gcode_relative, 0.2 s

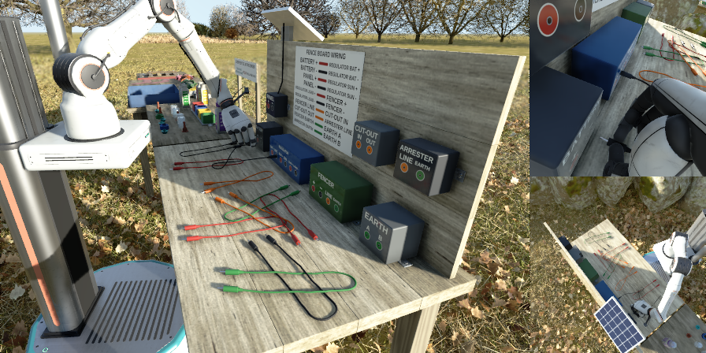R 562 356 27, 31 12 -94, 28 -96 -3, 0, tips 25 52 155, 26 78 157, 9 64 88, -14 61 79, -32 60 72. Base. Camera 522 -1000 495, 7 91 -42, 100 -7 0

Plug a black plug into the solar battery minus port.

G91 G1 X10.2 Y2.3 Z0.4
